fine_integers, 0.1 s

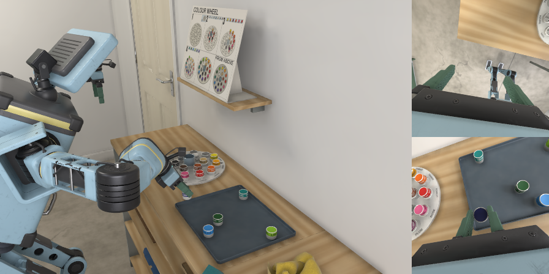R 491 -289 75, 59 -4 -80, -7 -100 0, 31. L 348 346 264, 0 0 -100, 0 -100 0, 110. Base. Camera 100 -1290 717, 39 83 -39, 90 -44 -4
49079,-28900,7471,29616,-959,9753,3067,34783,34598,26437,-31407,-2,-25,11000,0,0,0

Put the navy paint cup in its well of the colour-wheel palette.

49634,-23889,8071,29675,-702,9772,0,34824,34642,26385,-31415,-1,-15,11000,5,4,-1
